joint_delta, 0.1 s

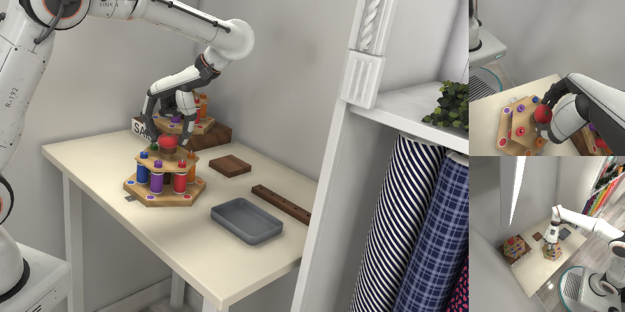R joints 26 19 88 -6 113 -162, 530 -116 146, 1 0 -100, -7 100 -1, 48, tips 22 29 177, 34 98 178, 9 98 178, -14 57 91, -30 56 82. Torso joints 422. Camera -412 -619 587, 86 30 -41, 37 -92 12

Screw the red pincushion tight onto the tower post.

R506488517527469543485t501516497i499491498m500491497r500500496l501501496
